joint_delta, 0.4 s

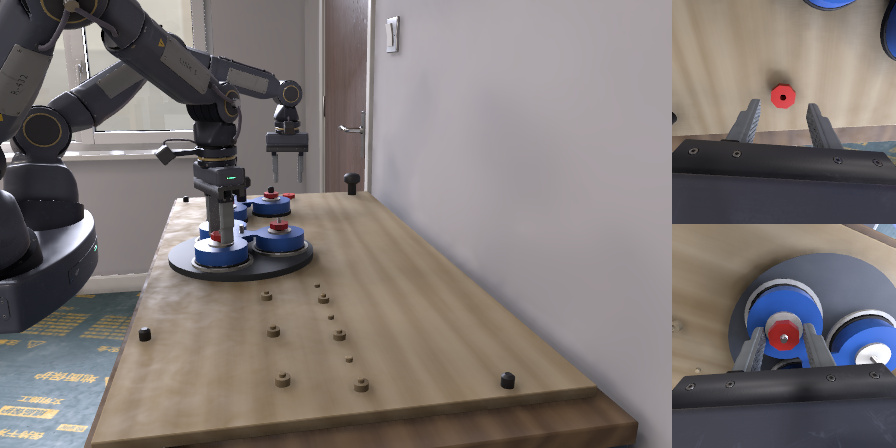R joints 9 38 36 107 -47 60 -150, 428 -106 81, 0 0 -100, -40 92 0, 44. L joints 21 51 7 50 -25 74 -109, 603 419 75, 0 0 -100, -99 14 0, 53. Torso joints 519. Base. Camera 448 -1061 358, 18 95 -27, 98 -19 0

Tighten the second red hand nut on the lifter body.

R500499500500501501499460 B500500500
